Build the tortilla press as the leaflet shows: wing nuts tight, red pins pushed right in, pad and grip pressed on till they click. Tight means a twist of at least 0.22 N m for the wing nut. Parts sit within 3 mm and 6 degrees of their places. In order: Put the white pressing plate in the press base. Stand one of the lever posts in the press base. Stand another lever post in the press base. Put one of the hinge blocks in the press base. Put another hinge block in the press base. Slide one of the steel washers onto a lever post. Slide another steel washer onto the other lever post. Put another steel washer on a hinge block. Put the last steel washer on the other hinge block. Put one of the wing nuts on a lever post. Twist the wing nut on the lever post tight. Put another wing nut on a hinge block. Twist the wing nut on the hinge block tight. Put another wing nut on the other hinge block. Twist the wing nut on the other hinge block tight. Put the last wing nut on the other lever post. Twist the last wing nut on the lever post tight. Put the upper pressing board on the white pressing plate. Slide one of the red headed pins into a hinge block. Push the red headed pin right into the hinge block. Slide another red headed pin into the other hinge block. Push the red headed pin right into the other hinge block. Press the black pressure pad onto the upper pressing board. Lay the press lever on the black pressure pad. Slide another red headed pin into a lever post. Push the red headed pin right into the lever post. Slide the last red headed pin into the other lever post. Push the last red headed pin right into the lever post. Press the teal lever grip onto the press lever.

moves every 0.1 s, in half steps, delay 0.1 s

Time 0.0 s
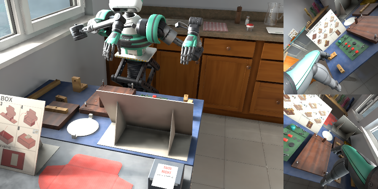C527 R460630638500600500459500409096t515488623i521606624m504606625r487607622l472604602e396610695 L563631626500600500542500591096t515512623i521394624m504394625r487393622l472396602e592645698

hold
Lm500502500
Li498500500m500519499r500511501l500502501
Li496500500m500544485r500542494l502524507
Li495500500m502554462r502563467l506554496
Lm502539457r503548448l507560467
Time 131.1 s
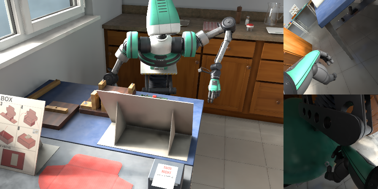C527 R512809703500600500582500558016t517525606i517569607m506543574r490540566l479539560e443705719 L615715657498600506521494598035t515478624i524429625m506428626r490460566l479461560e654607730

R504510495
R503510497
R503510499
R500510500
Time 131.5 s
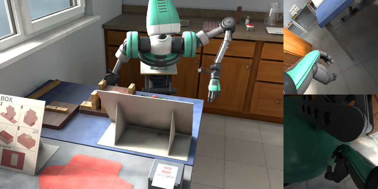C527 R513811702500600500582500558016t517525606i517569607m506543574r490540566l479539560e445706719 L615715657498600506521494598035t515478624i524429625m506428626r490460566l479461560e654607730

R500510500
R500512500
R500512500
R500510500
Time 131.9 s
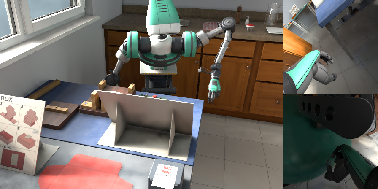C527 R513814702500600500582500558016t517525606i517569607m506543574r490540566l479539560e447707718 L615715657498600506521494598035t515478624i524429625m506428626r490460566l479461560e654607730

R497506501
R500504500
hold
R500502500
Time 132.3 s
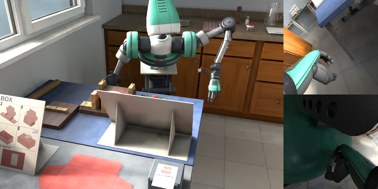C527 R513815702500600500582500557016t517525606i517569607m506543574r490540566l479539560e448707718 L615715657498600506521494598035t515478624i524429625m506428626r490460566l479461560e654607730

hold
hold
hold
hold
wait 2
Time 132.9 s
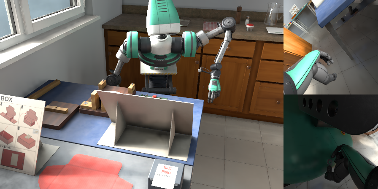C527 R513815702500600500582500557016t517525606i517569607m506543574r490540566l479539560e448707718 L615715657498600506521494598035t515478624i524429625m506428626r490460566l479461560e654607730

hold
hold
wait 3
R500498500
hold
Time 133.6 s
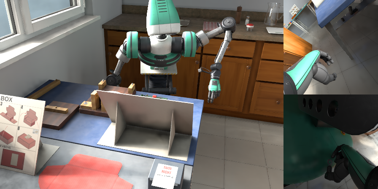C527 R513815702500600500582500557016t517525606i517569607m506543574r490540566l479539560e448707718 L615715657498600506521494598035t515478624i524429625m506428626r490460566l479461560e654607730

R499500502
hold
Re514506526
Re526512547
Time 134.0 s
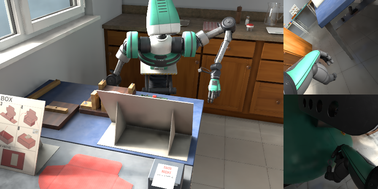C527 R513815702500600500582500558016t517525606i517569607m506543574r490540566l479539560e449708720 L614715657498600506521494598035t515478624i524429625m506428626r490460566l479461560e655607730

R502500501e534514554
Re539514554
Re544512551
Re547510548
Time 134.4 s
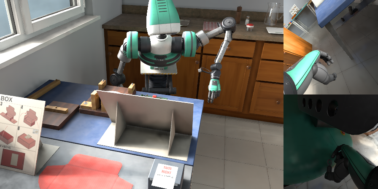C527 R513815702500600500582500557017t517525606i517569607m506543574r490540566l479539560e457710732 L615715657498600506521494598035t515478624i524429625m506428626r490460566l479461560e655607730

Re552508546
Re560506542
Re555504532
R499500502
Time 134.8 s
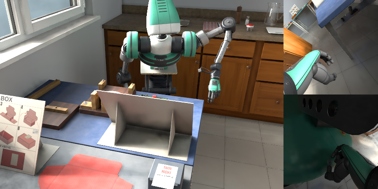C527 R513815702500600500582500557017t517525606i517569607m506543574r490540566l479539560e468712740 L615715657498600506521494598035t515478624i524429625m506428626r490460566l479461560e655607730

hold
hold
R500496500
R501476498e480496508
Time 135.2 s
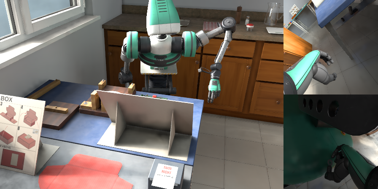C527 R513815702500600500582500557017t517525606i517569607m506543574r490540566l479539560e469712741 L614715657498600506521494598035t515478624i524429625m506428626r490460566l479461560e655607730

R498454495500502500500e464490513
R480448478501512498500e461488514
R462450457501524498500
R449450446500532500500
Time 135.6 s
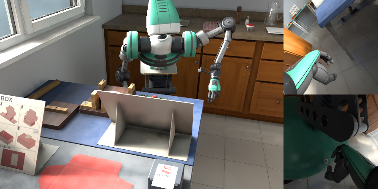C527 R509805698500600500587500550017t517525606i517569607m506543574r490540566l479539560e461709744 L615715657498600506521494598035t515478624i524429625m506428626r490460566l479461560e655607730

R445444439500536500500
R448430444500534500500
R457414453500532500500
R469398468500526500500e479480531
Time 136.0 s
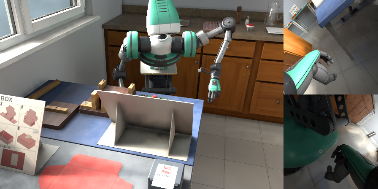C527 R498790686500600500596500527017t517525606i517569607m506543574r490540566l479539560e455706748 L614715657498600506521494598035t515478624i524429625m506428626r490460566l479461560e655607730

R479388480500518500500e483480532
R486382487500516500500e481480530
R489380488502514501500e481480523
R489380490502514501500e485484518
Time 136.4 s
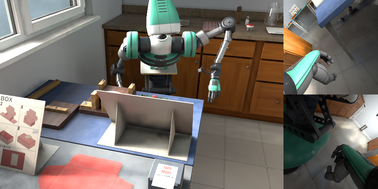C527 R495765683500600500599500515017t517525606i517569607m506543574r490540566l479539560e451702755 L614715657498600506521494598035t515478624i524429625m506428626r490460566l479461560e655607730

R489380490500514500500e487488512
R488382492500514500500e490492505
R489386490502512501500e492498497
R492408493503510499500
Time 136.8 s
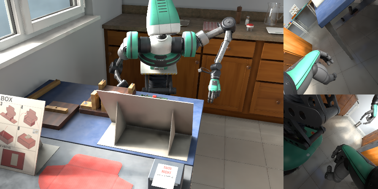C527 R492740681500600499600500505017t517525606i517569607m506543574r490540566l479539560e449699756 L614715657498600506521494598035t515478624i524429625m506428626r490460566l479461560e655607730

R493432495503508499500
R495458496502506501500
R497478497
hold
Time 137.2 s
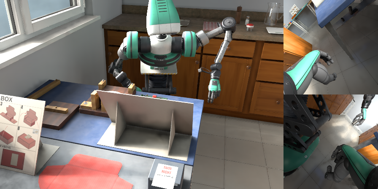C527 R491730680500600500600500501017t517525606i517569607m506543574r490540566l479539560e448700755 L615715657498600506521494598035t515478624i524429625m506428626r490460566l479461560e655607730

hold
hold
R500494500498500499500 L500494500
R500484500e477476498 L500484500498500499500e504492508
R501470498e460452494 L500470500e509486511
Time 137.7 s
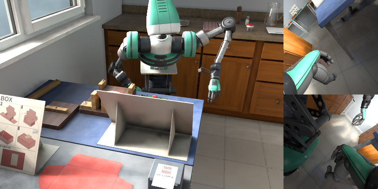C527 R491729680500600500600500501017t517525606i517569607m506543574r490540566l479539560e446698754 L615714657498600506521494598035t515478624i524429625m506428626r490460566l479461560e654606730

R500458500e458436494 L500456500e512476513
R500452500498500499500e461432495 L499450502e511466512
R500448500e466434495 L502446501500500500500e507462511
R500452500e474440495 L500452500e509466511
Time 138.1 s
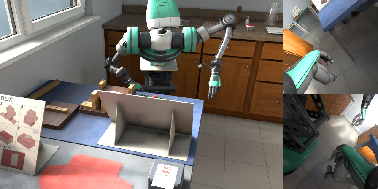C527 R491719680500600498600500501017t517525606i517569607m506543574r490540566l479539560e437685753 L615704657498600505521495598035t515478624i524429625m506428626r490460566l479461560e656599733

R500458500e480444495 L500458500e510474508
R500460500e482446496 L500460500e510476508
R500458500e484446497 L500460500e509474510
R500462500e486446497 L500462500e509478510
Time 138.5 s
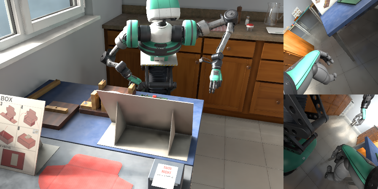C527 R491710680500600499600500501017t517525606i517569607m506543574r490540566l479539560e433673751 L614695657498600505521495598035t515478624i524429625m506428626r490460566l479461560e658593735

R500462500e488446498 L500460500e509478510
R500462500e488446498 L499462502e509478510
R499458502e486444497 L500460500e507476509
R499458502e484444497 L500458500e507476511
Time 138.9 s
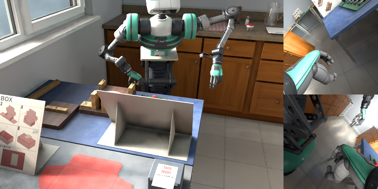C527 R491701680500600499600500501017t517525606i517569607m506543574r490540566l479539560e430661751 L615686657498600505521495598035t515478624i524429625m506428626r490460566l479461560e660588737

R499460502e487446495 L500460500e505478510
R500464500e487448495 L499464502e506480508
R500466500502500501500e487446494 L500466500e506480506
R499470502e487444494 L500472500502500501500e506486506
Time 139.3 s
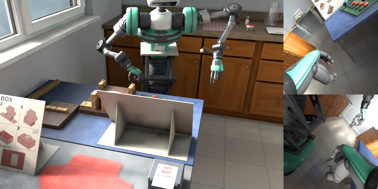C527 R491693680500600499600500501017t517525606i517569607m506543574r490540566l479539560e427649749 L614678657498600505521495598035t515478624i524429625m506428626r490460566l479461560e661583739

R499478502e487450495 L502480501e505492504
Re487468495
R500500500 L500500500
hold
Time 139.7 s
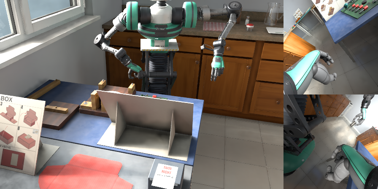C527 R491689680500600500600500501017t517525606i517569607m506543574r490540566l479539560e425642749 L615675657498600506521495598035t515478624i524429625m506428626r490460566l479461560e662583739

hold
R500496500
hold
Rt500500501i500501502m500500501
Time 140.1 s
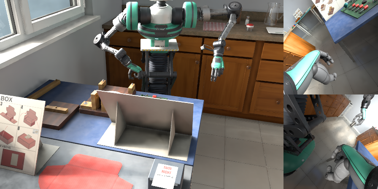C527 R491690680500600500600500501017t517525606i517569607m506543574r490540566l479539560e425642749 L615675657498600506521495598035t515478624i524429625m506428626r490460566l479461560e662583739

Rt501495508i500509511m499501510
Rt502485516i502522517m498513533
Rt499474516i506531513m499541547
Rt499471508i505522505m501554537
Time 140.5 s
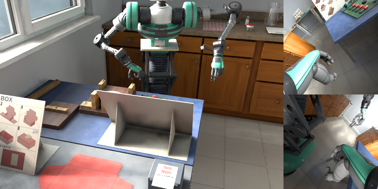C527 R491690680500600500600500501040t519514620i518587624m505550600r490540566l479539560e425642749 L615675657498600506521495598035t515478624i524429625m506428626r490460566l479461560e662583739

Rt498479501i504509500m502541515
Rt498490498i502504499
Rm500512499
hold
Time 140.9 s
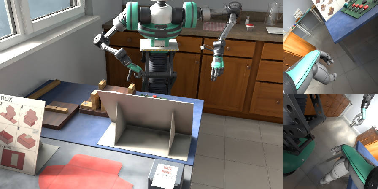C527 R491689680500600499600500501096t516489623i523604625m506599626r490540566l479539560e425642749 L615675657498600506521495598035t515478624i524429625m506428626r490460566l479461560e662583739

R500496500t499506501i500498501m500498499
R501484496500502500500t500512501i500491501m500489499
R501468490500506500500t500515501i500489501m500488500
R507454468500520500500t500512500i500489500m500488500
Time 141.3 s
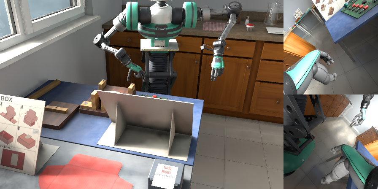C527 R491687680500600500600500500085t515498624i523598626m506597625r490540566l479539560e425642748 L615675657498600506521495598035t515478624i524429625m506428626r490460566l479461560e662583739

R512450447500534500500t500512500i500490500m500488500
R517456427501546498500t500513500i500489500m500488500
R519468414500552500500t500513500i500489500m500488500
R521478408500556500500t500511500i500489500m500488500
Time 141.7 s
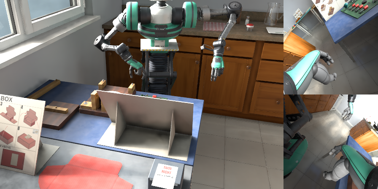C527 R494678667500600500596500473054t515514624i523584626m506581625r490540566l479539560e429646739 L615675657498600506521495598035t515478624i524429625m506428626r490460566l479461560e662583739

R522482406500558500500t500509500i500489500m500489500
R524484407498560499500t500503500i500489500m500495500
R525484405497560501500t500502500i500494500m500496500e558532442
R522484406497560501500t500499500i500499500m500499500e566528438
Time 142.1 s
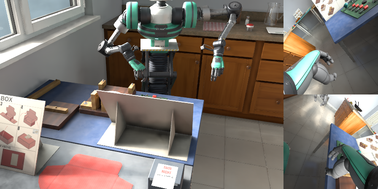C527 R499674647501600501576500435032t515523625i523570626m506570625r490540566l479539560e439653727 L615675657498600506521495598035t515478624i524429625m506428626r490460566l479461560e662583739

R522484406498560499500t500505499i500498499m500496499r500500499l500500499
R522484406498558499500t500500499i500498500m501500500r499500500l501500500
R523484404499558502500t500504499i500496499m500499499r500500499l500500499
R525484405499560502500t500500501i501500500m500501500r500500501l500500501
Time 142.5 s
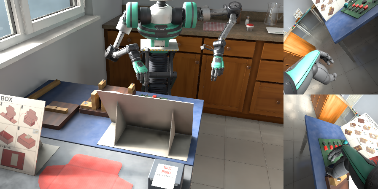C527 R504671627501600501542500409028t515525624i523568625m507567625r490540566l479539559e454655712 L615675657498600506521495598035t515478624i524429625m506428626r490460566l479461560e662583739

R524486407497560501500t500501500i500499500m500499500r501500500l500500501
R524490407497558501500t500505499i500498500m500497500r500500498l500501498e567472428
R523496409499558502500t499500500i500501500m500500501r499500500l501500500e548454422
R520508418499552504500t500499501r500500501e531446428
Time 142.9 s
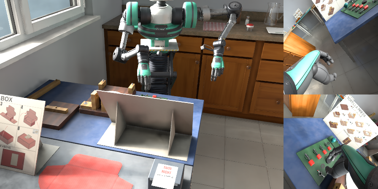C527 R509668606502600501499501400022t515528623i524566625m506566625r490540565l478539558e468649696 L615675657498600506521495598035t515478624i524429625m506428626r490460566l479461560e662583739

R513524431497544503500l500500501e524452443
R507530456497528501500m500501500e519472469
R503530480498514499500e512492489
R500524494
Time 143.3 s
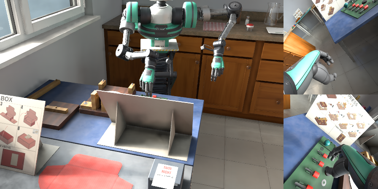C527 R512672594501600500472500404027t515526625i524568625m506568625r490540566l478539560e472642688 L615675657498600506521495598035t515478624i524429625m506428626r490460566l479461560e662583739

R501514498
R500506500
hold
hold
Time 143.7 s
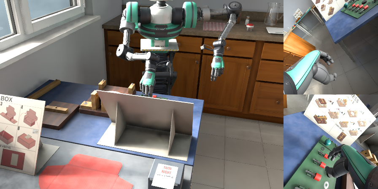C527 R512675593501600500471500404027t515526625i524568625m506568625r490540566l478539560e472643688 L615675657498600506521495598035t515478624i524429625m506428626r490460566l479461560e662583739

hold
hold
R506518502501498503500
R510538501
R508544501
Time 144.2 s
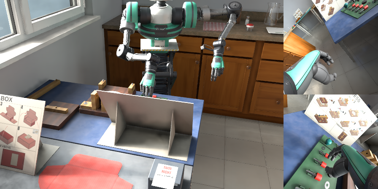C527 R513679593500600500472500404027t515526625i524568625m506568625r490540566l478539560e473643688 L615675657498600506521495598035t515478624i524429625m506428626r490460566l479461560e662583739

R504538501500498500500
R499526502
R499514502
R500506500
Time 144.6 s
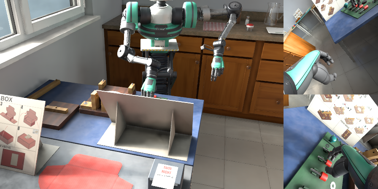C527 R514685594500600500473500404027t515526625i524568625m506568625r490540566l478539560e474644689 L615675657498600506521495598035t515478624i524429625m506428626r490460566l479461560e662583739

hold
hold
Rt500504500i500498500m500497500
Rt500506500i500496500m500495500
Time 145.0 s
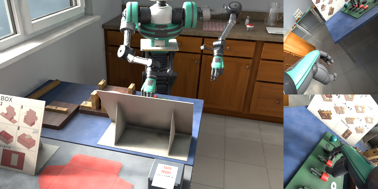C527 R514685593500600500473500404025t515527625i524568625m506567625r490540566l478539560e474644689 L615675657498600506521495598035t515478624i524429625m506428626r490460566l479461560e662583739

Rt500506500i500496500m500495500
Rt500505500i500495500m500495500
Rt500501500i500495500m500499500
Rt500502499i500499500m500499499
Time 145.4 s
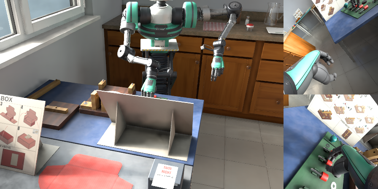C527 R514685593500600500473500404017t515531625i524563626m506563626r490540566l478539560e474644689 L615675657498600506521495598035t515478624i524429625m506428626r490460566l479461560e662583739

Rt500509497i499498499m500496498r500500499
Rt501516495i499496498m499493497r500500497l501500497
Rt502519494i499492498m499491497
Ri499492497r500500497
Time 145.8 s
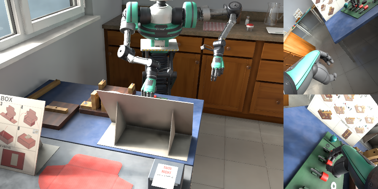C527 R514685594500600500473500404014t515533624i524563625m506562625r490540564l479539557e474644689 L615675657498600506521495598035t515478624i524429625m506428626r490460566l479461560e662583739

Rt502517494m500491496r500500497l501500498
Rr500500497l500500498
Rr500500497l500500498
R499494502r500500497l500500498 L500496500
